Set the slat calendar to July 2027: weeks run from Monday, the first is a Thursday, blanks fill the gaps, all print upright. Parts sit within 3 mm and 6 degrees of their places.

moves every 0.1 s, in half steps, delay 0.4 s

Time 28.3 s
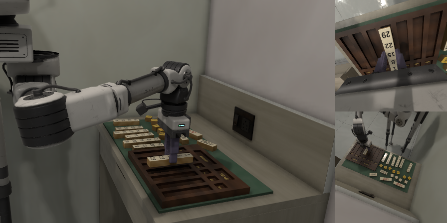C516 R506594460500600501464499593024e446547393

R500504500
R500510500
R498512500
R498512500
R498512500
R500512500
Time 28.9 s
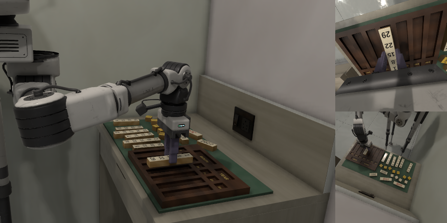C516 R506594460500600501464499593024e446547393

R500510500498500500500
R500510500
R500512500
R500510500
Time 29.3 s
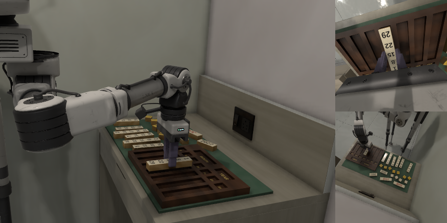C516 R505597460500600501464499593024e446549393

R500506500
hold
hold
R500500500500500500510
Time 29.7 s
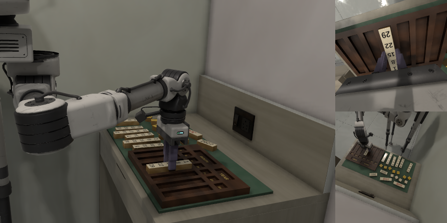C516 R505599460500600500464500593024e446550393

R500500500500500500506
hold
hold
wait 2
R500496500
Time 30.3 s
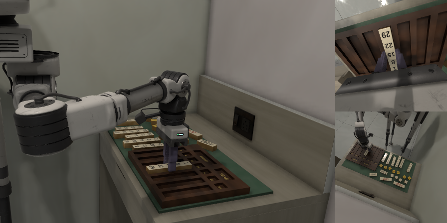C516 R505600460500600500464500593024e446550393

R500486500
R499478504
R495474511
R488476524e511480507
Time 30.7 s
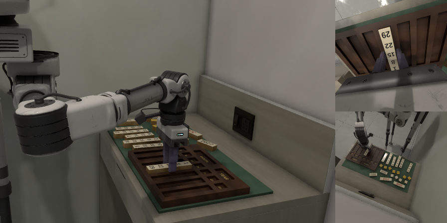C516 R505600460500600500464500593030e446550393

R480480545e520476511
R471484567500500500504e536478520
R464488586e551484528
R460492598e562484536
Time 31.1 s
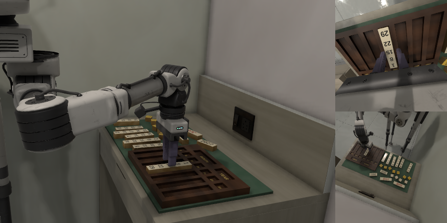C516 R505596462500600500464500593030e447548393

R457496603e570482546
R455500603e572480553
R455504603e575484560
R458508597e573486567
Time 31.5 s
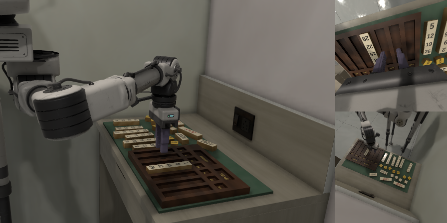C516 R499593474500600500464500593030e454544397

R462512586e563486565
R470514569502500500500e549490556
R479518547
R490518528
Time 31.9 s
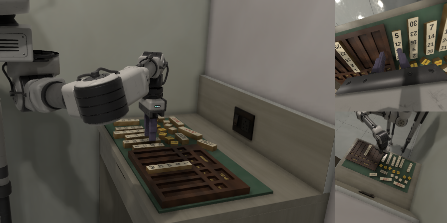C516 R489593498500600500464500593034e469540408

R495512513
hold
hold
hold
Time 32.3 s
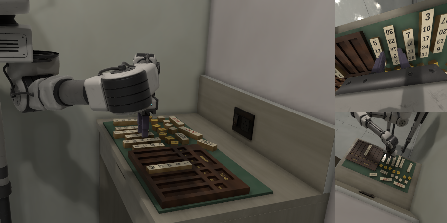C516 R483596511500600500464500593034e480538420

R500512498
R500524498
R500528498
R500524500
R500516500
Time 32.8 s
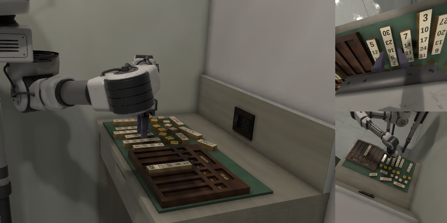C516 R483597512500600501464499593034e481539422

R500508500
hold
hold
R500500500500500500483
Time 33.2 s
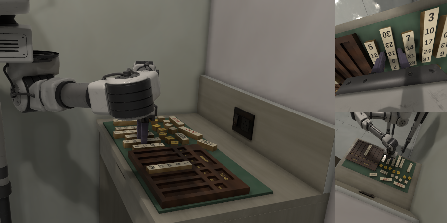C516 R483602512500600501464499593034e482541422

hold
hold
hold
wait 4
R500498500
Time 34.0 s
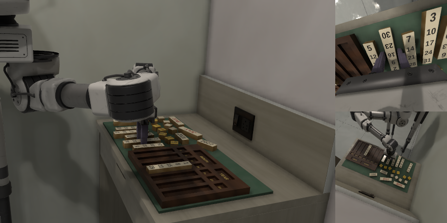C516 R483603512500600501464499593034e482542422

R500486500500500500491
R502470498e496480501
R504462491e488474491
R509460479
R517464459
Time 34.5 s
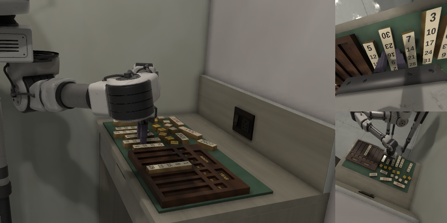C516 R483603512500600501464499593024e482542422

R526470438
R532478419e438508437
R539484406e429512433
R543490399e424514436
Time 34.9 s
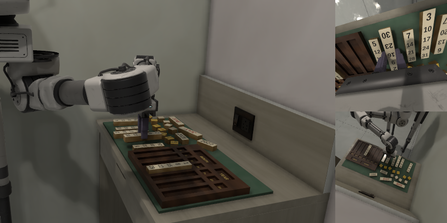C516 R484596510500600501464499593024e479538420

R543496399e428518445
R543500399e434518457
R541502400e437518461
R543502399e441514469
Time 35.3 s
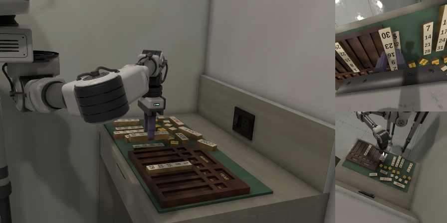C516 R491591494500600501464499593024e467540407

R543504401e448514474
R536508412
R530510429
R521514451
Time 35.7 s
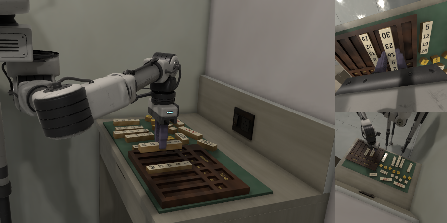C516 R498590475500600501464499593024e452544397

R513516470
R505510487
hold
hold
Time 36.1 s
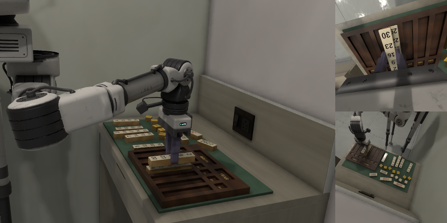C516 R507592454500600501464499593024e443548392

R500500500
hold
R500504500
R500508502
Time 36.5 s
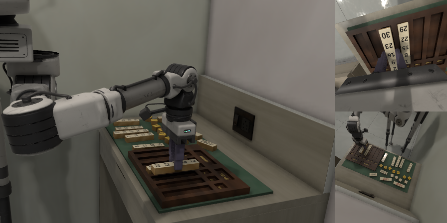C516 R509594450500600501464499593024e442549391

R500512502
R500512502
R500512502500500502500e502500500
R500512500e500494500
R500512500
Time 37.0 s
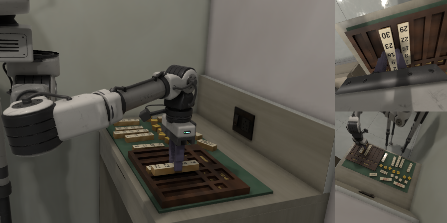C516 R509595450500600501464499593024e442550391

R500510500
R500512500
R500512500
R500508500
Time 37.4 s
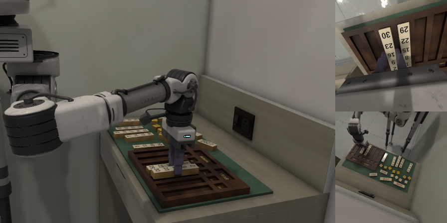C516 R509598450499600500464499593024e442550391

hold
hold
R500502500500500500510
R500502500500500500506
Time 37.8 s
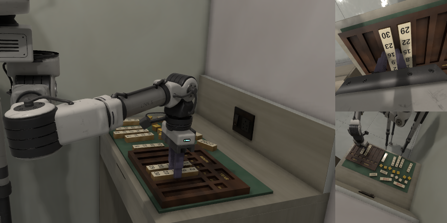C516 R509600450499600500464499593024e442551391

hold
hold
R500496500
R500486500
R499476504
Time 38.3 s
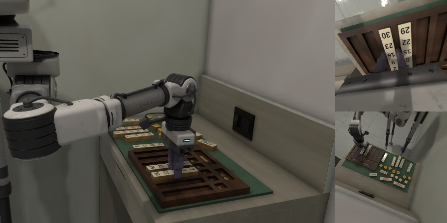C516 R509600450500600501464500593026e442551391

R495474513
R488476528
R477478550
R467482575e530480513
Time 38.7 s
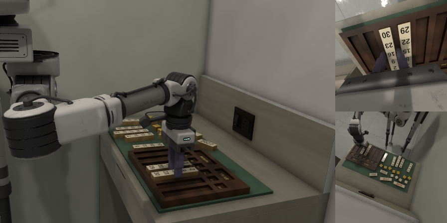C516 R509599450500600501464499593030e442551391

R458488595e548476525
R451492608e559478531
R448496613e569482540
R450498616500498500500e579480550
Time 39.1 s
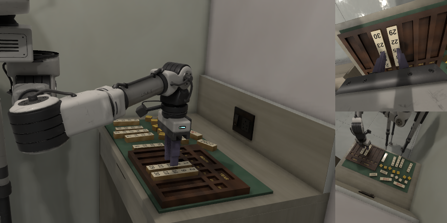C516 R505594458500600501464499593030e444549392

R450500616e583478559
R450500614e585476570
R448500613e585476580
R448502615e584476590
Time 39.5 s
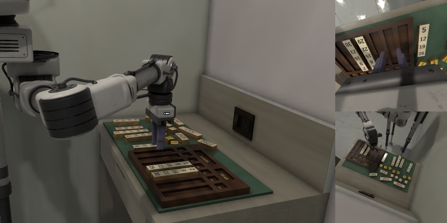C516 R495592481500600500464500593030e456544398

R448506615e581478604
R451508610502500500500e572480610
R458510597e557486601
R466514579e542492585
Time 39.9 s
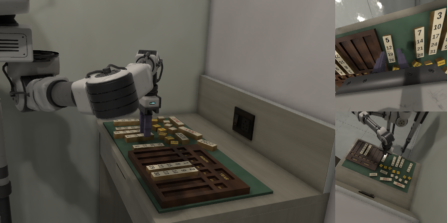C516 R484592505500600500463500593030e474538413

R478520552
R487520530
R493510513
hold
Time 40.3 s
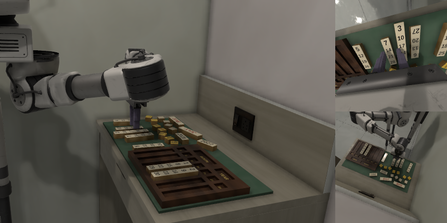C516 R476594525500600500463500593030e489534436

R500500500
hold
R502504500
R500514498
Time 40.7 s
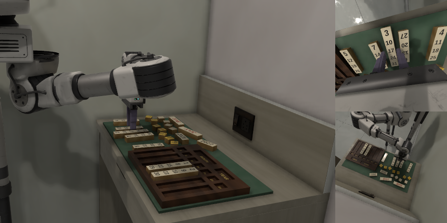C516 R472597533499600500464500593030e493534445

R500524498
R500526498
R500522500
R500514500
R500508500500500500487
